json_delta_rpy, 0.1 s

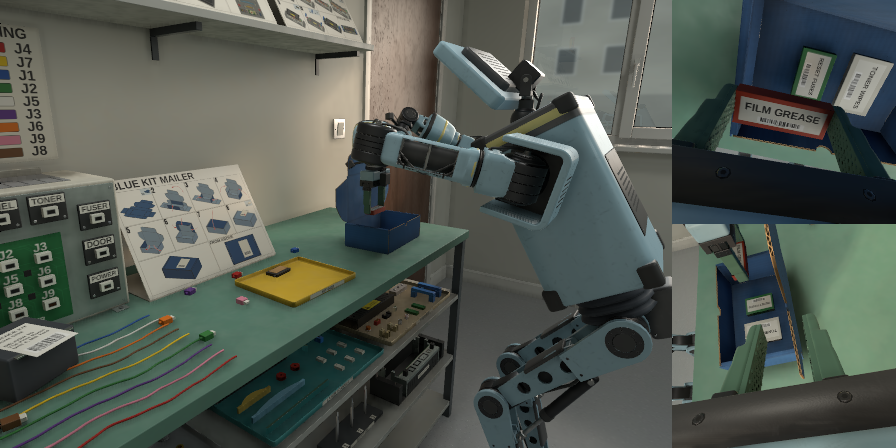R 619 -144 259, -2 76 -64, 100 2 -1, 33. L 536 77 130, 0 0 -100, 3 -100 0, 78. Base. Camera -158 1274 441, 56 -79 -26, -82 -58 0

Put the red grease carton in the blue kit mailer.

{"left": {"position": {"x": 1.3, "y": -26.7, "z": -8.6}, "grip": 0.62}}
